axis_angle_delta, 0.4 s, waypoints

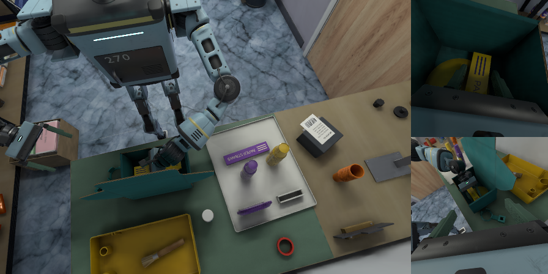R 453 -252 284, 32 75 -58, 92 -40 0, 110. L 496 -43 38, 0 -70 -71, -100 0 0, 56. Base. Camera 755 206 940, -37 4 -93, 18 98 -3

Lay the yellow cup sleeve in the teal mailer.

right position: 0.0 0.0 0.0
left position: 0.0 0.1 3.2; rotation: 0.82 -0.35 0.46 0.1
